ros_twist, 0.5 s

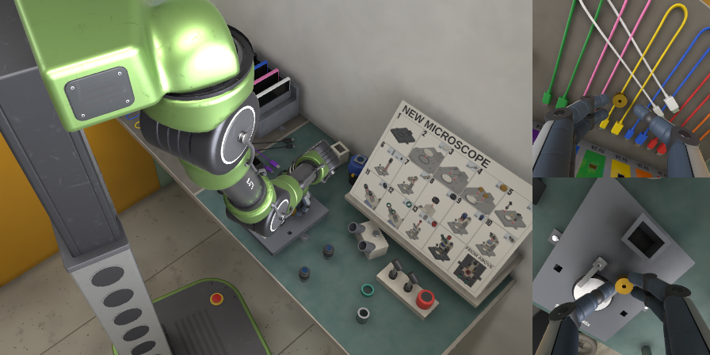R 392 52 768, 0 0 -100, 87 -50 0, 19, tips 0 -17 144, 12 18 146, -12 20 147. L 255 642 770, 0 0 -100, -60 80 0, 33, tips 0 26 146, 12 -24 146, -12 -25 147. Base. Camera -60 -692 1991, 28 56 -78, 89 -45 0

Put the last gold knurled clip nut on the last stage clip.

right_twist: {linear: {x: 0.000, y: 0.000, z: 0.000}, angular: {x: 0.00, y: 0.00, z: 0.00}}
right_gripper: {position: 0.000}
right_thumb: {thumb_x: 0.000, thumb_y: 0.035, thumb_z: -0.014}
right_index: {index_x: 0.000, index_y: -0.026, index_z: -0.011}
right_middle: {middle_x: 0.000, middle_y: -0.031, middle_z: -0.011}
left_twist: {linear: {x: 0.000, y: 0.000, z: 0.000}, angular: {x: 0.00, y: 0.00, z: 0.00}}
left_gripper: {position: 0.033}
left_thumb: {thumb_x: 0.000, thumb_y: 0.000, thumb_z: 0.000}
left_index: {index_x: 0.000, index_y: 0.000, index_z: 0.000}
left_middle: {middle_x: 0.000, middle_y: 0.000, middle_z: 0.000}
cmd_vel: {linear: {x: 0.000, y: 0.000}, angular: {z: 0.000}}
